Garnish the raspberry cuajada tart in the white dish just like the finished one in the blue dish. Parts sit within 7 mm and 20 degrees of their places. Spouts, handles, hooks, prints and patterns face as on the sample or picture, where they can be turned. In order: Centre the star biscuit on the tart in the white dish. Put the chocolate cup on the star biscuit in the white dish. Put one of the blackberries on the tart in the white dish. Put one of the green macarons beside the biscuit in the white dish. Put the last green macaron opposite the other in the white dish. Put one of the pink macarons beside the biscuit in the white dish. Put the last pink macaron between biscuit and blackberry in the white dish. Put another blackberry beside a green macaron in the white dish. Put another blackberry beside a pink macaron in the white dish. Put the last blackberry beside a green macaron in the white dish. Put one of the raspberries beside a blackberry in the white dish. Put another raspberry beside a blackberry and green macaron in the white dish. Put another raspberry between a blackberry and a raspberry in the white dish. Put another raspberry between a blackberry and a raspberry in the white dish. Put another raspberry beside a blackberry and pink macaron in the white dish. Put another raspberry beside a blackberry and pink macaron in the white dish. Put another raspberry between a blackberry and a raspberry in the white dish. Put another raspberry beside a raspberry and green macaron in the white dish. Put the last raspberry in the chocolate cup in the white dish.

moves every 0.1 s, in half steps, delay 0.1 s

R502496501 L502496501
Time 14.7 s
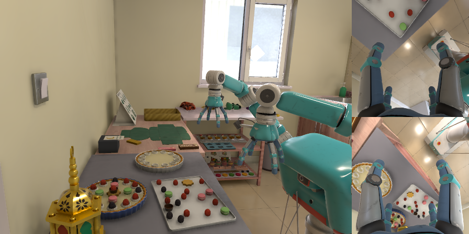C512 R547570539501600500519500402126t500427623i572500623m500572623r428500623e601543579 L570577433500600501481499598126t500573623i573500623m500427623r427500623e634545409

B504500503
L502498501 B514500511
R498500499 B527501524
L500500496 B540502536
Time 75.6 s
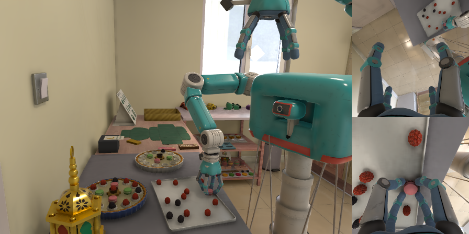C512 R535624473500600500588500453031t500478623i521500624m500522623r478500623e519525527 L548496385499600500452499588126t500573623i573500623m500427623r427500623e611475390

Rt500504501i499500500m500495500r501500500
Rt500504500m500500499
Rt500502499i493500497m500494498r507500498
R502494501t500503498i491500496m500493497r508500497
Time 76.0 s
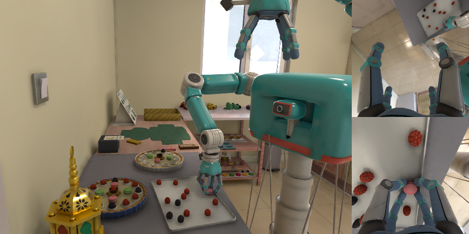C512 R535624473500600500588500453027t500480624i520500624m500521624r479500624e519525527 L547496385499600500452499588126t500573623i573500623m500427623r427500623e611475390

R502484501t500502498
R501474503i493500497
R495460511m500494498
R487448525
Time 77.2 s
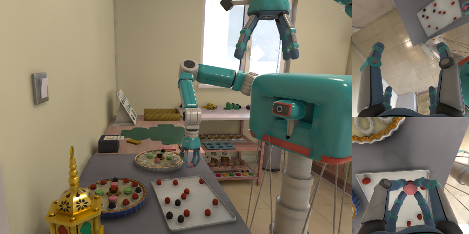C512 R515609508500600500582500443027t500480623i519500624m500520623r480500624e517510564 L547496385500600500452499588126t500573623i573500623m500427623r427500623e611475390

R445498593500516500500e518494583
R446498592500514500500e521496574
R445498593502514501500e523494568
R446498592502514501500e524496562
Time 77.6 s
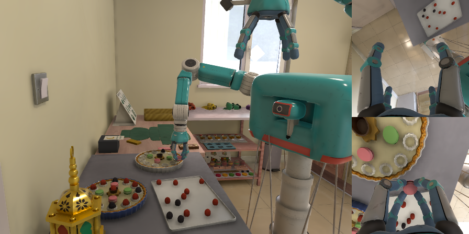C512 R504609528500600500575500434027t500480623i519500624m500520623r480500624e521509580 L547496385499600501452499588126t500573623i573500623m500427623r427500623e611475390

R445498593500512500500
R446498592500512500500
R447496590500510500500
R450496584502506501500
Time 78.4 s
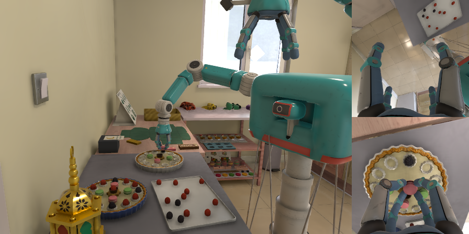C512 R485610561499600500567501426027t500480623i519500624m500520623r480500624e529511596 L548495385499600500452499588126t500573623i573500623m500427623r427500623e611475390

R497506510
R501500503
hold
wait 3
R502516501
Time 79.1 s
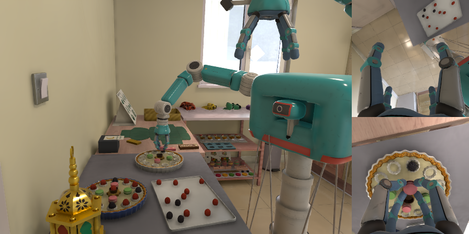C512 R484611562499600500567501426027t500480623i519500624m500520623r480500624e529511596 L547496385499600500452499588126t500573623i573500623m500427623r427500623e611475390

R502532501
R502532501
R502522501
hold
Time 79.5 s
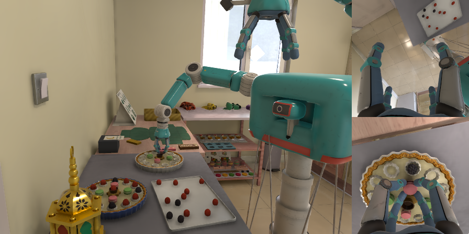C512 R484618562499600501568501426027t500480623i519500624m500520623r480500624e527515594 L547496385499600500452499588126t500573623i573500623m500427623r427500623e611475390

R502500501
hold
hold
R502496501t500501499i497500499m500497499r503500499
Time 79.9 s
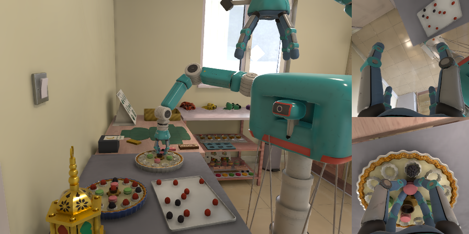C512 R484619562499600500567501426027t500480623i519500624m500520623r480500624e527515594 L547496385499600500452499588126t500573623i573500623m500427623r427500623e611475390

R502494501t500501500i499500500m500499500r500500501
Rt500498500i501500500m500502500r498500500
Rt500497500i503500500m500503500r497500500
R500494500t500496500i504500500m500504500r496500499
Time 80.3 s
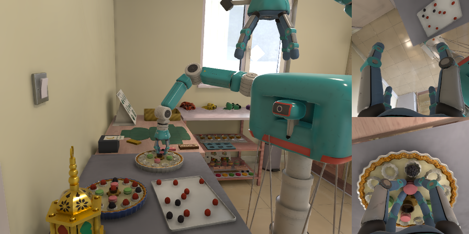C512 R484618562499600501567501426029t500479623i520500624m500522624r478500624e527515594 L548496385499600500452499588126t500573623i573500623m500427623r427500623e611475390

R500488500t500496500i507500499m500505499r495500499
R502480501i505500499r497500499
R504472497m500502500
R504464479t500499500m500501500
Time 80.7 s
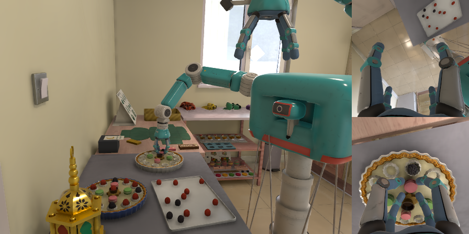C512 R484616562499600501567501426038t500475623i526500623m500526623r474500623e528513595 L547496385499600500452499588126t500573623i573500623m500427623r427500623e611475390

R506460458e496480487
R511468431499502502500e486482470
R513480410497504501500e476490454
R515488397497504501500
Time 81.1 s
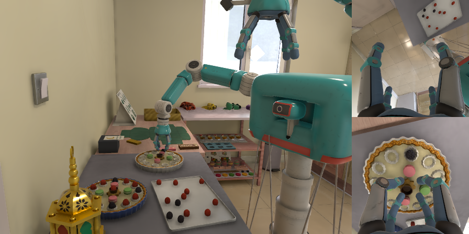C512 R486609551498600500567501426039t500474623i526500623m500526623r474500623e525510589 L548496385499600500452499588126t500573623i573500623m500427623r427500623e611475390

R515494393495506502500
R516496394495508502500
R516498394493510501500
R515496393492510503500e478502428
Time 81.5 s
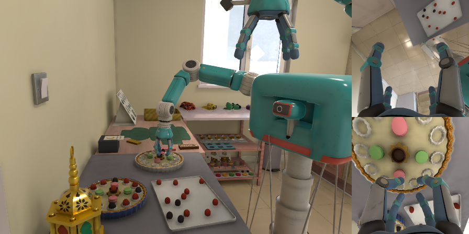C512 R488608528497600497563499422039t500474623i526500623m500526623r474500623e519511576 L547496385499600500452499588126t500573623i573500623m500427623r427500623e611475390

R515498393492512503500
R515496393492512503500
R515496396491512504500
R515498396491512504500
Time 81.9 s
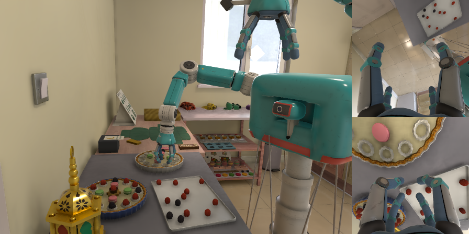C512 R490608504495600492556496417039t500474623i526500623m500526623r474500623e516512561 L547496385499600500452499588126t500573623i573500623m500427623r427500623e611475390

R516496394491512504500e496508419
R515498396491512504500e501508415
R515496396493512505500
R516498394494510504500
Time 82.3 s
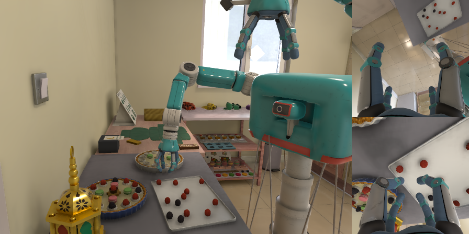C512 R493608478490598486547492412039t500474623i526500623m500526623r474500623e516515543 L547496385499600500452499588126t500573623i573500623m500427623r427500623e611475390

R515496393494510504500
R515498396494510504500
R515500397494508504500e528524415
R515506397495506504500
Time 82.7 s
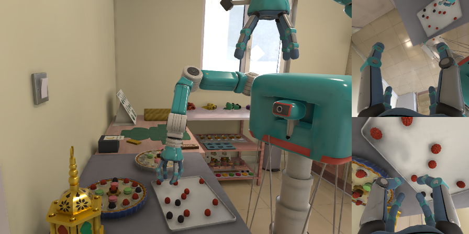C512 R495608457487598483542490410039t500474623i526500623m500526623r474500623e520520524 L547496385499600500452499588126t500573623i573500623m500427623r427500623e611475390

R514512402495504504500
R512524423
R507530447499502502500
R505528469
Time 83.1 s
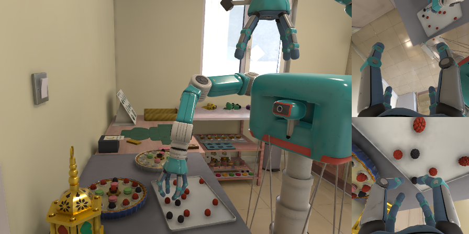C512 R497613438485597481540489409039t500474623i526500623m500526623r474500623e528531509 L547496385499600500452499588126t500573623i573500623m500427623r427500623e611475390

R505522487
R501510498
R499502502
hold
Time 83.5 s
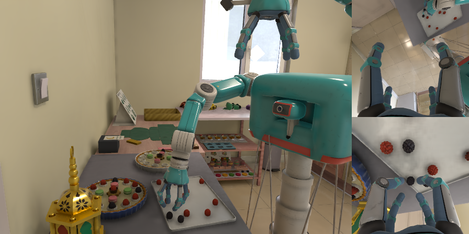C512 R498617435484597482539489409039t500474623i526500623m500526623r474500623e530535507 L547496385499600500452499588126t500573623i573500623m500427623r427500623e611475390

hold
R499516497t500504500i496500500m500496500r504500500
R496532494m500495500
R497534492t500504500i496500500r504500500
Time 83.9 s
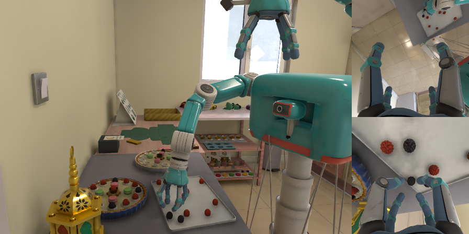C512 R497620435484597482539489409036t500476623i525500623m500525623r475500623e532539505 L548496385499600500452499588126t500573623i573500623m500427623r427500623e611475390

R496522494t500504500i496500500m500495500r505500500
R498510499t500504500i496500500m500495500
Rt500504500i496500500m500495500r505500500
R502498501t500504500i496500500m500495500r505500500
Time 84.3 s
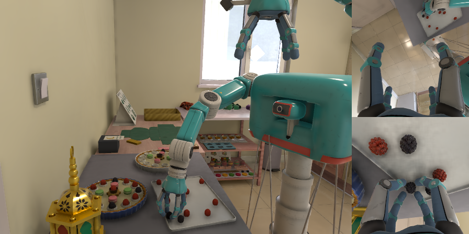C512 R496624434484597482539489409025t500481623i521500623m500519623r480500623e535543503 L547496385499600500452499588126t500573623i573500623m500427623r427500623e611475390

Rt500504500i495500500m500495500r505500500
Rt500504500m500495500r505500500
Ri495500500m500499500r505500500
Rt500501500i499500500m500498499r501500500
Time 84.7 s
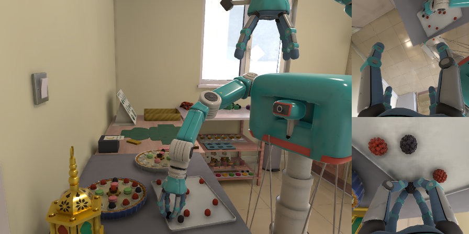C512 R497624434484597481539489409018t500484623i516500624m500516624r485500624e535543503 L548496385499600500452499588126t500573623i573500623m500427623r427500623e611475390

Rt500503498i495500497m500493496r505500497
R502496501i495500497m500493497
R502492501
R502484501m500495498
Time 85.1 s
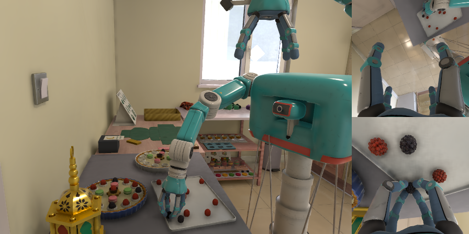C512 R497624434484597482539489409017t500485623i516500623m500515623r485500623e535543503 L547496385499600500452499588126t500573623i573500623m500427623r427500623e611475390

R501474503
R496458512e476458521
R491446527e464438535
R483448554
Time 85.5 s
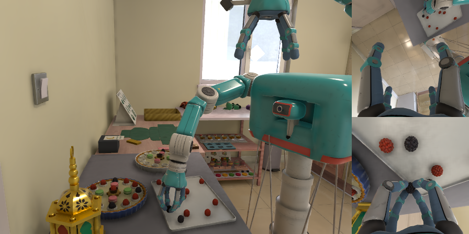C512 R496616436484597481539489409017t500485623i516500623m500515623r485500623e529534507 L547496385499600501452499588126t500573623i573500623m500427623r427500623e611475390

R478456578501498498500
R470468593501496498500
R468478598501494498500e460462587
R468486601502494496500e468470585
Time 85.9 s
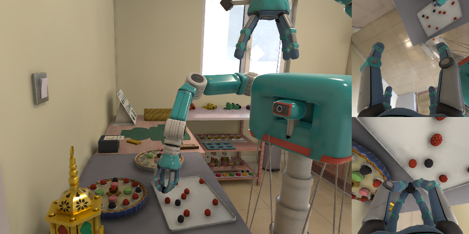C512 R490610455485597481541489410017t500485623i516500623m500515623r485500623e519523525 L547496385499600501452499588126t500573623i573500623m500427623r427500623e611475390

R468492601504492497500e476478582
R468496603503492499500e480484582
R468496601503492499500
R468496603504492497500
